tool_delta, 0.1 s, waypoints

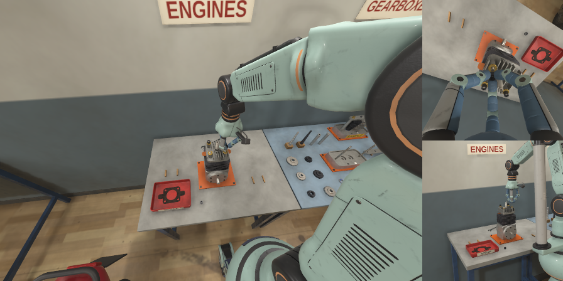R 62 452 355, 0 100 0, -100 0 -1, 7, tips 0 -13 146, 10 5 146, -9 5 146. Base. Head -8 50. Camera 744, 0 77 64, 100 0 0

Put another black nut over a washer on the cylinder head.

R498502518500500500493t500512493i484491489m516491489 B500500500 E501497
